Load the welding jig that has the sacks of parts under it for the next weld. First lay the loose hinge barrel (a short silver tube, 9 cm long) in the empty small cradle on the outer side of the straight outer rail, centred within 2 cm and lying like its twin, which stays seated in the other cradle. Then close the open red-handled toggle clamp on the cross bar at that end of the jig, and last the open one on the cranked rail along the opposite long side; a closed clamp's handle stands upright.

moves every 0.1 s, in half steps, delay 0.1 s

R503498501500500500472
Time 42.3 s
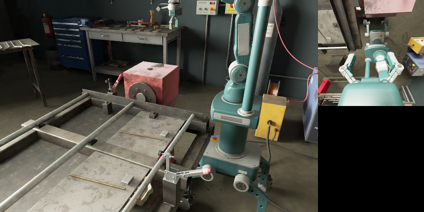C527 R521552586500600501542499591070

R501508511500498500500
R500524528500496500500
R496542549500492500500
R493558564498488501500
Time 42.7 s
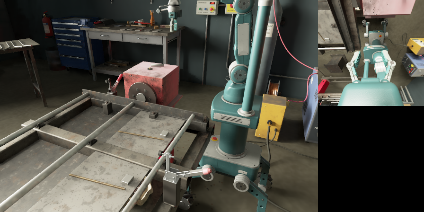C527 R520556590500600501540499592042

R492568571498486501500
R493570573501488502500
R492570574503488501500
R492570574500486500500
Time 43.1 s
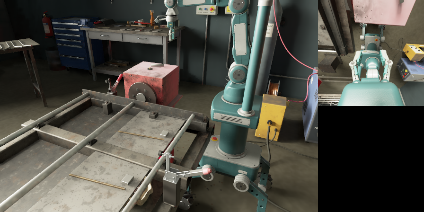C527 R518571605500600500531500595042

R492572574500486500500
R492570571501486502500
R492570571501486502500
R492570574501486502500
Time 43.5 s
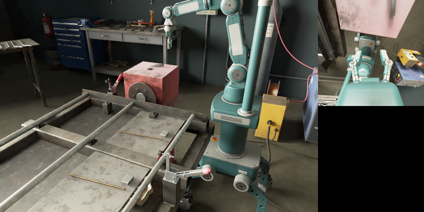C527 R515586620500600500521500598042

R492570574501488502500
R491568572503488501500
R493560564502488499500
R495548551500490500500
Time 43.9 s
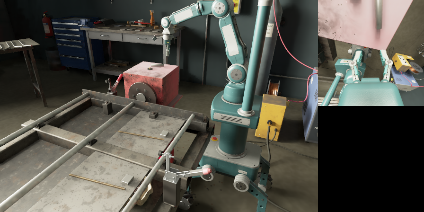C527 R513602635500600500512500599042

R497528532501494502500
R500510512
hold
hold
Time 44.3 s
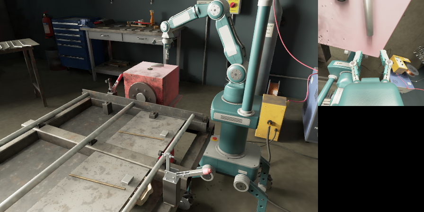C527 R512608641500600500508500600042

hold
hold
R503496501
R503494501
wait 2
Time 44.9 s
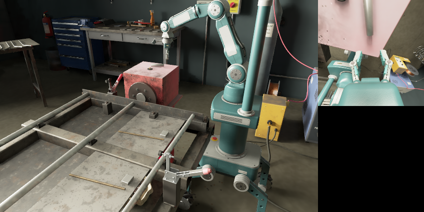C527 R512607641500600500508500600042

R502498499
R490508499
R477522500
R468538500
R470544501
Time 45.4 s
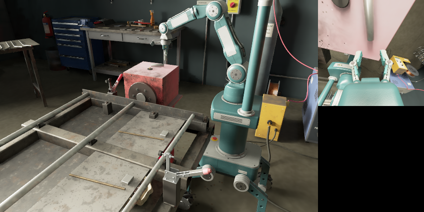C527 R509611641500600500508500600042

R481542499
R493534500
R500526500
R503518501
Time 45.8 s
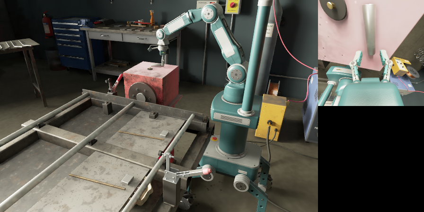C527 R505620641500600500508500600042

R503508501
hold
hold
R502496499500500500460
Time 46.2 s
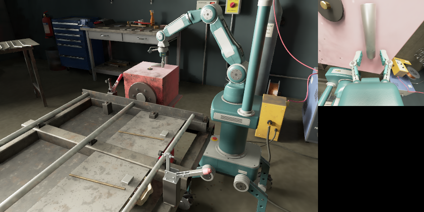C527 R505622641500600500508500600042

R502496499500500500460
R502496499500500500460
R503496501500500500467
hold
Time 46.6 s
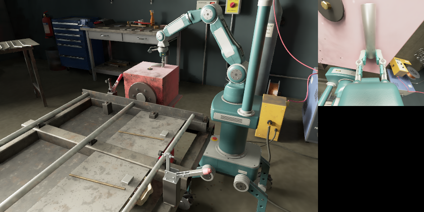C527 R505622641500600500508500600020

hold
R502498499
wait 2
R502476499
R499456494
R487444473492504502500
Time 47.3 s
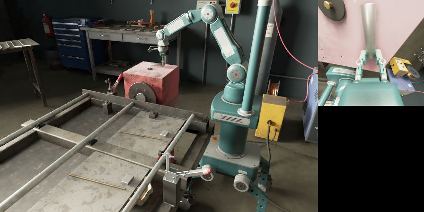C527 R505619641500600500508500600020

R475446445485506502500
R464462421479508503500
R455482406475510505500
R452494401472510504500
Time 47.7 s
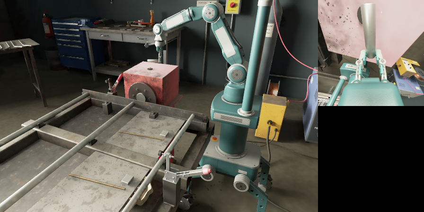C527 R498610628498599488513512598020

R453492398471508505500
R454492400471510505500
R454494400472510507500
R451494399472510507500
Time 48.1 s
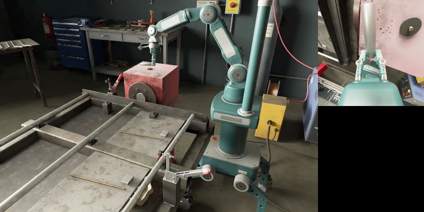C527 R488609606494595469519532593020

R451492399472510507500
R452492401472510507500
R454492400473510509500
R454494400473510509500
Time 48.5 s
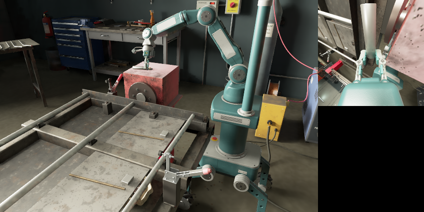C527 R477609584487587451523550583020

R453492402473510509500
R453492402471510510500
R453492402472510511500
R453492402474510510500
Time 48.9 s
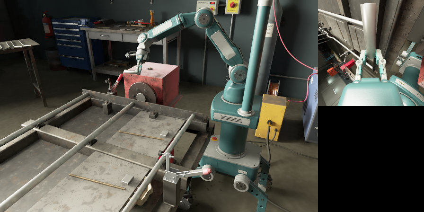C527 R467608563479574436524567570020

R452492401474510510500
R452492401475512512500
R455494406475512512500
R462494422478508510500
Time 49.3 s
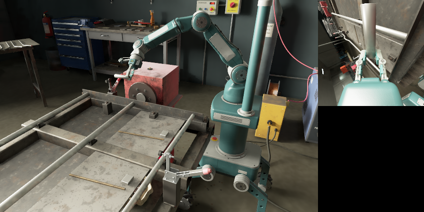C527 R456607541469560426523580555020

R472494442483506507500
R485494469491504505500
hold
hold
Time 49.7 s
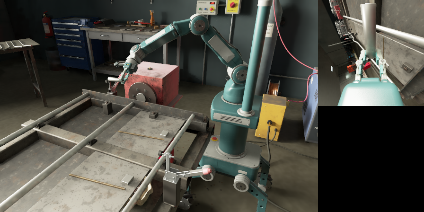C527 R451606530464551421522586546020

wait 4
R504496502
hold
hold
hold
B499499502
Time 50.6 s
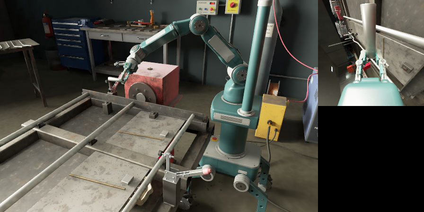C527 R451606531464551422522586546020

B498494506
B496487513
B493479520
B491472527
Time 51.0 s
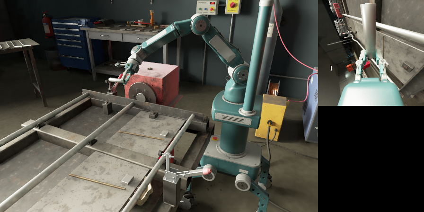C527 R454606528466551421520586546020

B489465533
B488460540
B486455546
B485450551
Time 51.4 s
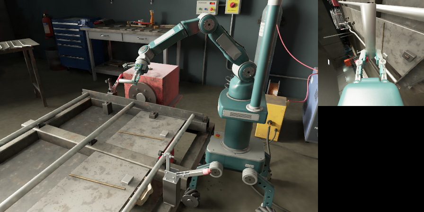C527 R470606524475550417515586548020

B484444555
B483440559
R502496503498500501500 B482436563
B481434566
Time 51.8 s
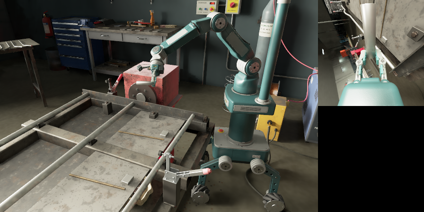C527 R495606519489550414507586550020

B481432568
B481430569
B480429570
B480430570
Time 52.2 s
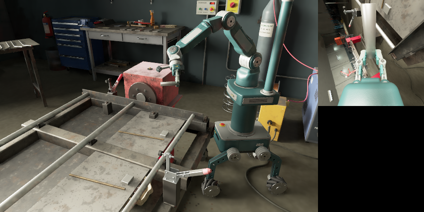C527 R526606519507550414497587550020

B481431569
B481432567
B482434565
B482437563
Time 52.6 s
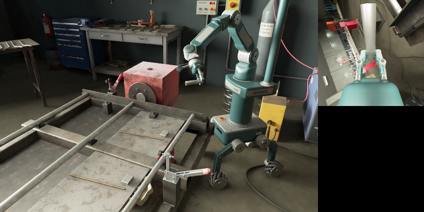C527 R556606526524550417487587548020

B483441559
B484446554
B485451550
B487456545
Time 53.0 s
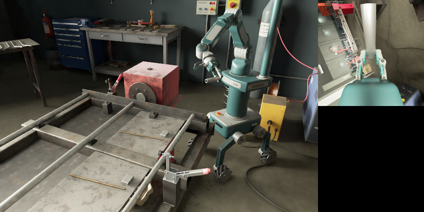C527 R580606535538550422479587545020

B488461539
B490467532
B492474526
B494481520
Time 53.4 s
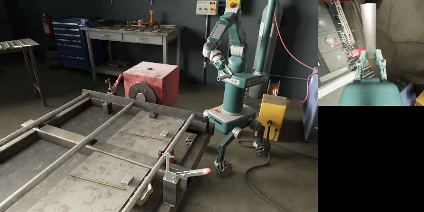C527 R594606544546550427474587542020

B496488512
B498495505
B500498502
B501496501
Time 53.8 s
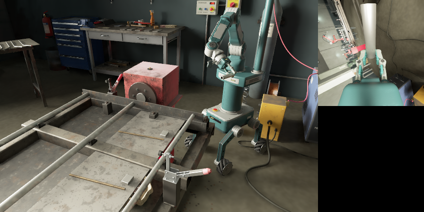C527 R598606547549550428472587542020

B503491502
B504486503
B505483504
B506480505
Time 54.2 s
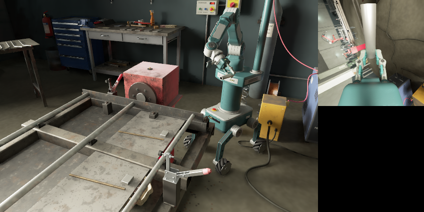C527 R597606548549550429472587542020

B507477506
B508473507
B510470508
B511466509
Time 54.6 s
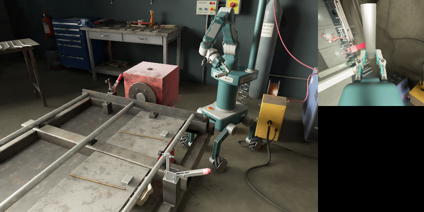C527 R591606554550550430471587541020

B512463510
B512460511
B514457511
B515453512
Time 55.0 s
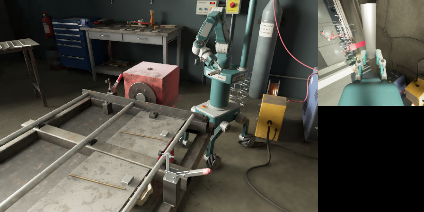C527 R582606563553550431470587540020

B516450513
R500494504 B516448514
B517446515
B519443515
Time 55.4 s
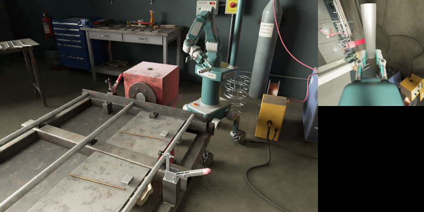C527 R570606574555550433469587539020

B520440516
B520438516
B520437517
B521435517
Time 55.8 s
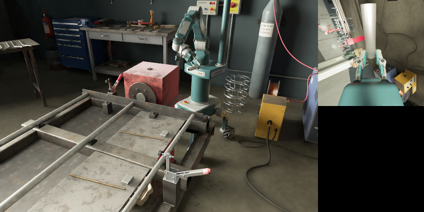C527 R555606587558550436467587537020

B522433518
B522431518
B522430519
B523429519
